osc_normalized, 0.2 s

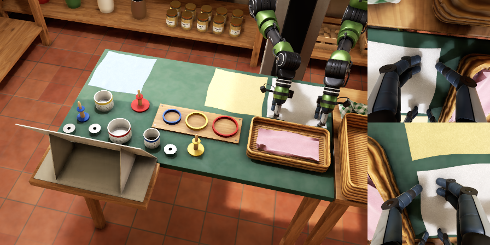R 528 -57 17, 0 1 -100, -100 0 0, 27, tips 0 -21 146, 12 23 147, -12 23 147. L 532 125 17, 0 0 -100, 100 0 0, 28, tips 0 22 146, 12 -23 147, -12 -23 147. Base. Camera 1642 -218 1187, -63 -13 -76, -22 97 1

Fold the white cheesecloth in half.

[-0.018, 0.003, 0.001, 0.000, 0.000, 0.000, 0.73, 0.000, 0.022, 0.000, 0.000, -0.021, 0.002, 0.000, -0.012, 0.001, -0.017, 0.003, 0.000, 0.000, 0.000, 0.000, 0.70, 0.000, -0.027, 0.000, 0.000, 0.013, 0.003, 0.000, 0.012, 0.001, 0.000, 0.000, 0.000]
